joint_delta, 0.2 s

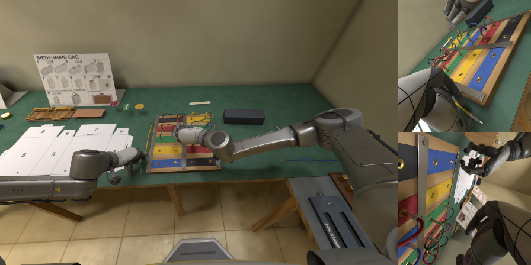R joints 62 42 -97 110 -32 -39 31, 607 43 122, 92 13 -37, -15 99 -1, 23, tips 15 24 122, 17 78 124, 7 47 80, -11 43 71. L joints 43 78 -91 132 4 -39 75, 467 245 27, 3 -2 -100, -86 52 -4, 13, tips 16 -30 122, 18 -71 124, 7 -47 80, -11 -44 71. Torso joints 734. Base. Head -2 49. Camera 133 -2 630, 66 -3 -75, -4 -100 0

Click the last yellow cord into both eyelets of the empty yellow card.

R500500500500500500500501t500500500i500499500m500500500r500500500 L479484505481481501507493t501495500i501505500m500500499r500500500 B500500500
